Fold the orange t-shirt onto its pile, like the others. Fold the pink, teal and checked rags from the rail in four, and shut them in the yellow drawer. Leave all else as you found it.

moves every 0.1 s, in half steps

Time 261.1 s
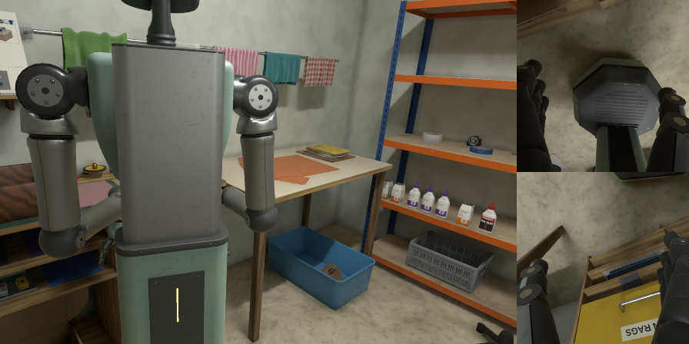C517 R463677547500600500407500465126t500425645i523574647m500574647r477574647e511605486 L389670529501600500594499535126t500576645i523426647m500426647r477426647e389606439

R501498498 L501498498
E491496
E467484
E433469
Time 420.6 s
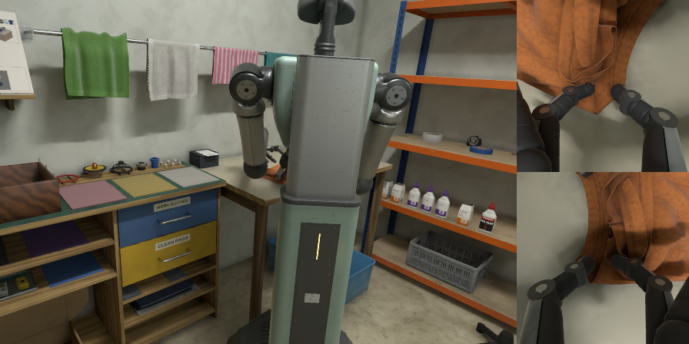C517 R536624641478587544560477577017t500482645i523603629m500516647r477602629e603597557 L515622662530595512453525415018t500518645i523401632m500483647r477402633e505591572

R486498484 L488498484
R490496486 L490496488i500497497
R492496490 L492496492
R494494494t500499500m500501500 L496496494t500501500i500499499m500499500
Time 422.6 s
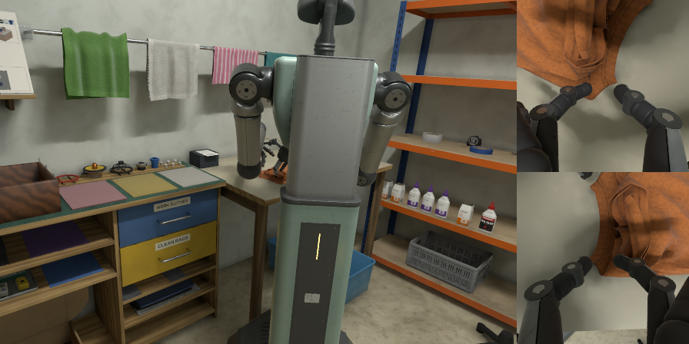C517 R534615638478588543560478577023t500479645i523603629m500520647r477602629e611593572 L513614659529595512456524414025t500522645i523397629m500480647r477402633e499592572

R524490490496498502500 L514494502496484502500m500497500
R530490488 L516494504496480502500m500498500
R530490488496498502500 L518492504496478502500t500503500m500497500
R532490490494498502500 L518492504496478502500t500502500m500499500
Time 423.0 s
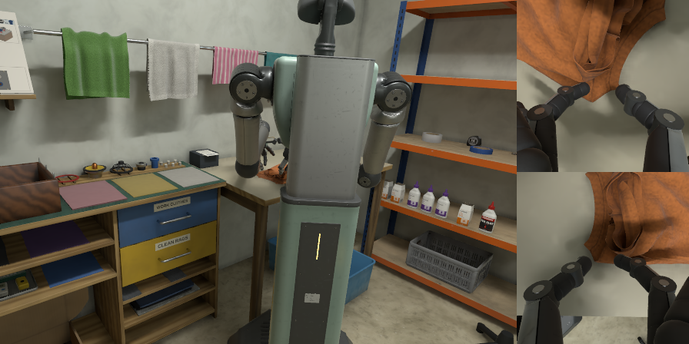C517 R540613636475588540559481578025t500478645i523603629m500521647r477602629e615594570 L516613660526596512469520407030t500524645i523397629m500477647r477402633e497592573

R530492490494496500500 L518494504494478502500t500503500m500497500
R530492490496496500500 L518496504494476502500m500499500
R528492492496498502500 L518496502496476502500t500504500m500496500
R528494492496498502500 L518496502496478502500t500501500m500499500
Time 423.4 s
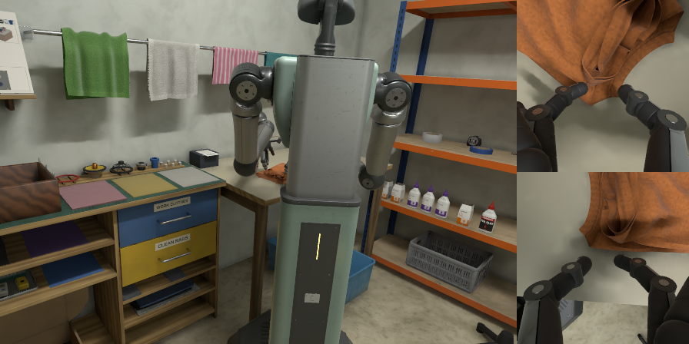C517 R546612634474590536558485580025t500478645i523603629m500521647r477602629e618595567 L520612662522597513486516402036t500527645i523397629m500474647r477402633e495591576

R528494494496498500500 L518496504496478500500t500503500m500497500
R526496496496498500500 L518498504496478500500t500501500m500499500
R526496496496498500500 L520500504494478500500t500503500m500498500
R526496496496500500500t500499500m500501500 L518498502494478500500t500501500
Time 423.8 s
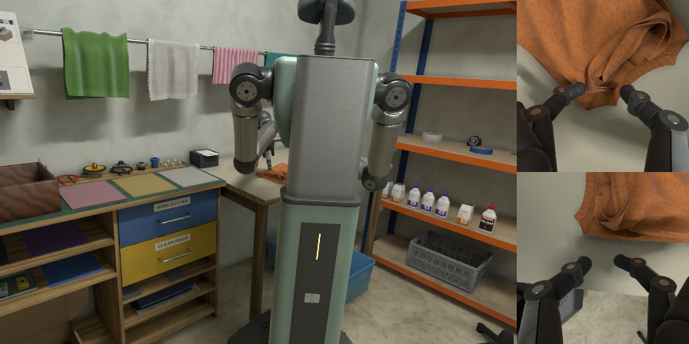C517 R551611634473591533557488582025t500478645i523603629m500521647r477602629e620595564 L523613663520597512500512401039t500529645i523397629m500473647r477402633e495589578

R526496498496500500500 L518498502496478498500t500502500m500498500
R524496498 L518500502496478498500
R524496498498498500500 L520500502496478500500t500502500
R524498498496498500500t500499500m500501500 L520498502496478500500m500499500
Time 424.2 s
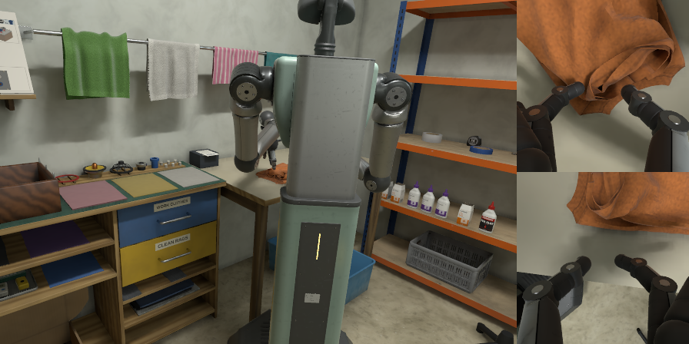C517 R557610634472591530556490582027t500477645i523603629m500521647r477602629e622596563 L528613664519598512519508402042t500531645i523397629m500471647r477402633e496588581

R524498498 L520498502496478498500m500499500
R522498498496500500500 L520500502496478498500t500501500m500499500
R522498500496498500500 L520500502496478500500t500501500m500499500
R522496500496498500500t500499500 L520500502496478500500m500499500
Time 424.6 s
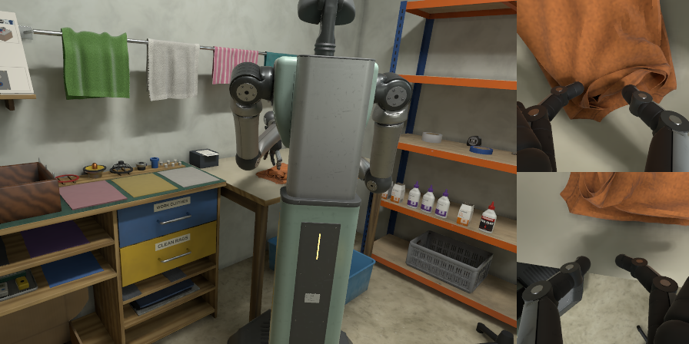C517 R561610634472592527555492583028t500476645i523603629m500522647r477602629e622596561 L532613665518598512533505406044t500532645i523397629m500470647r477402633e497587583

R524496500e506498502 L518502502496478498500t500501500m500499500
R524498500498500500500e506498502 L520502502496478498500t500501500m500499500
R524498502496498500500e502500500 L520502502496476498500t500502500m500498500
R524498502m500501500 L520502504496476498500m500499500
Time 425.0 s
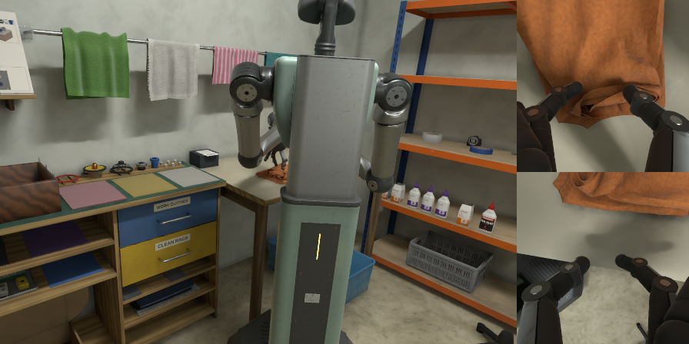C517 R567610634471593525555495584029t500476645i523603629m500522647r477602629e624596561 L536614666517598511549502413046t500532645i523397629m500469647r477402633e499585585

R524498502496498500500 L518508504496478500500t500501500
R524500502494498500500 L518512504498478500500
R524500504494498500500 L518520504500480500500
R522498504494498500500e488502498 L516526506500482500500
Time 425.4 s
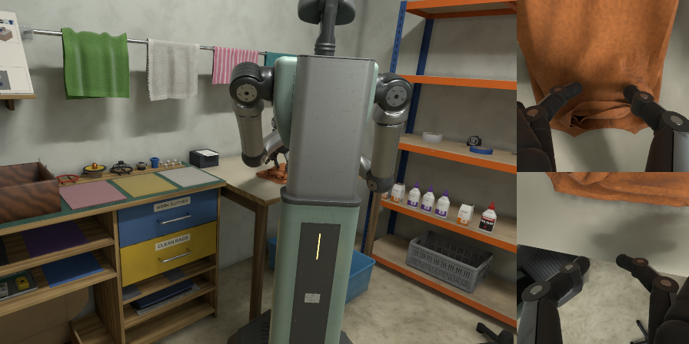C517 R572610635471593521553498585030t500476645i523603629m500523647r477602629e624596561 L540617667515598512563500422047t500533645i523397629m500469647r477402633e502584586

R518498504e474506488 L512524504500484500500
R512500500496500500500e468508484 L508518502502488500500
Re478504490 L504510500
R500498498
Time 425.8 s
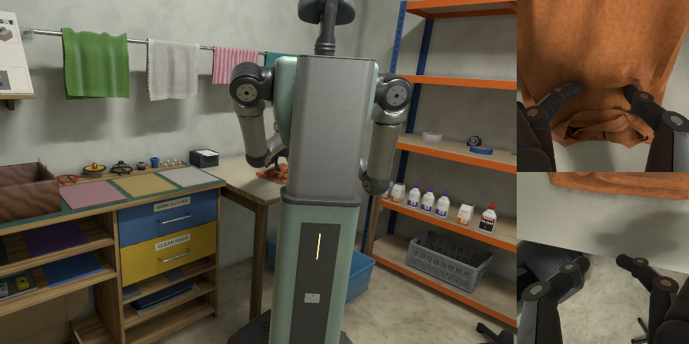C517 R575610636471594518553501585030t500476645i523603629m500523647r477602629e619597558 L542621668514598513569500428047t500533645i523397629m500469647r477402633e506584585

L498498498500500500500
R500498500 L498498498
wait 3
R498498498 L498498500
hold
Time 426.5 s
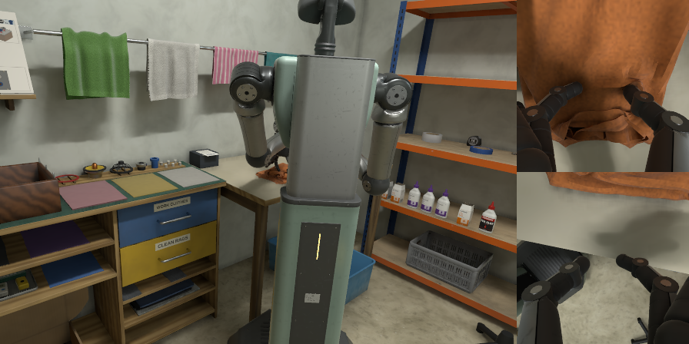C517 R575610636471594518553500585030t500476645i523603629m500523647r477602629e619597558 L542621668514598513569500428047t500533645i523397629m500469647r477402633e506584585

hold
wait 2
L496496494
L490496490
L484496486
